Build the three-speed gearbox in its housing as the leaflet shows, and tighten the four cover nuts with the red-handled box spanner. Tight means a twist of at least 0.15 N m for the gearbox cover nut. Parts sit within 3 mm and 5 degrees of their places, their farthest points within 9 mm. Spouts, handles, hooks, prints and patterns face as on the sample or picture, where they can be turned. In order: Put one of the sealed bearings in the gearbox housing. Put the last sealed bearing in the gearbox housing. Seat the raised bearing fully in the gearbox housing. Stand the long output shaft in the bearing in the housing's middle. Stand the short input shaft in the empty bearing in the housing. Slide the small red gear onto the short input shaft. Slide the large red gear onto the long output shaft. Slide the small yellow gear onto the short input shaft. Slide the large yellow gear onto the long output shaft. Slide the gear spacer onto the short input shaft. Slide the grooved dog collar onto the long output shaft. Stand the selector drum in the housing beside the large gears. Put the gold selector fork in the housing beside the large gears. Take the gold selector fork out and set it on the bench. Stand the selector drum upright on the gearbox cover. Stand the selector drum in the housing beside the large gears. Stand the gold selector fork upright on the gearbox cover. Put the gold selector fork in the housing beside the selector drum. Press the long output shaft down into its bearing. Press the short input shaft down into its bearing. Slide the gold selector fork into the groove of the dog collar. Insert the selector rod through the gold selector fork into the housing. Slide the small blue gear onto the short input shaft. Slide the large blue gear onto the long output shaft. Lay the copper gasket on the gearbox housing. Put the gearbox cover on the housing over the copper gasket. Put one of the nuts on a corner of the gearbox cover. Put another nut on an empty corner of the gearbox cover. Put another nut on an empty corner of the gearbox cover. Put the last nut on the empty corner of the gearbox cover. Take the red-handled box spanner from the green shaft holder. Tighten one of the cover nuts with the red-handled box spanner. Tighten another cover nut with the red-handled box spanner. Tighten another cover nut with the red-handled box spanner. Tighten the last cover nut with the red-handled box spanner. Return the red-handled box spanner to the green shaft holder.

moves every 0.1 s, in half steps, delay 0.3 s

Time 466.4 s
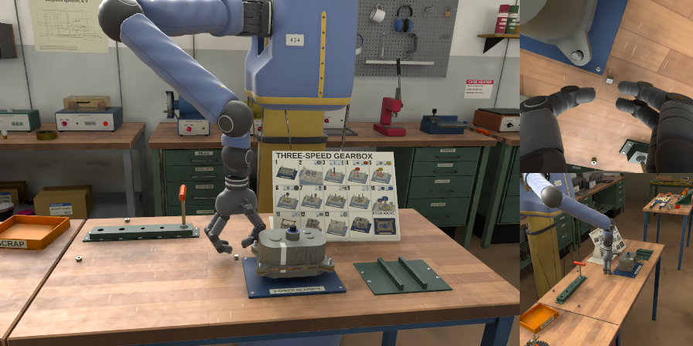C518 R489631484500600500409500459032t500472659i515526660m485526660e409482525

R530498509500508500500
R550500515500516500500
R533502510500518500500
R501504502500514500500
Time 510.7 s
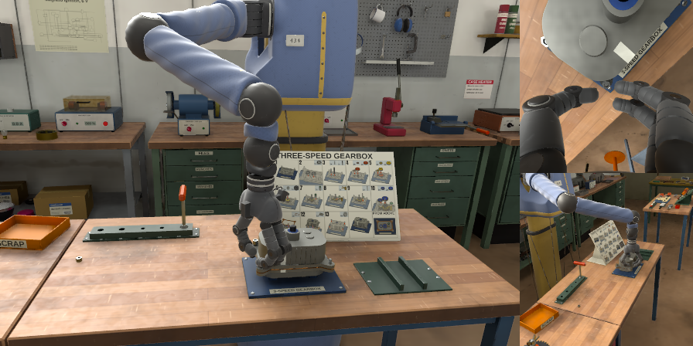C518 R505615446500600500568500427022t500477658i515521660m485521660e429493516

R385516529501480502500e426494543
R384518530501478502500e428496544
R384518530500476500500e429498546
R381516529500474500500e428498551
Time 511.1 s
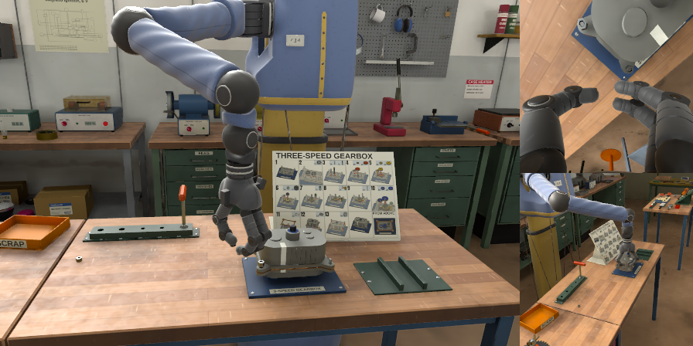C518 R490612449500600500573499432022t500477658i515521660m485521660e416489522

R381514529500472500500e432498553
R382514531501472502500e440498551
R381512529501472502500e443494551
R383512528500472500500e448494548
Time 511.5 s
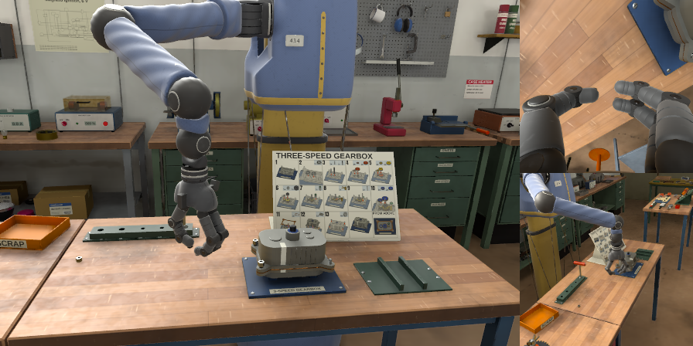C518 R464616455500600500585500447022t500477658i515521660m485521660e400488533

R381512529500474500500e448494553
R381510529500474500500e453496549
R384510530499474503500e458498549
R383510528498476501500e461498547
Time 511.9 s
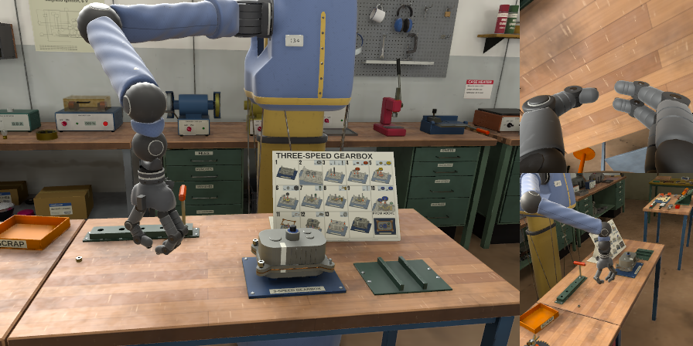C518 R438620461500600500594500466022t500477658i515521660m485521660e386486545

R381512529500478500500e466498543
R383514528500480500500e472502537
R391520527499484503500
R413526523
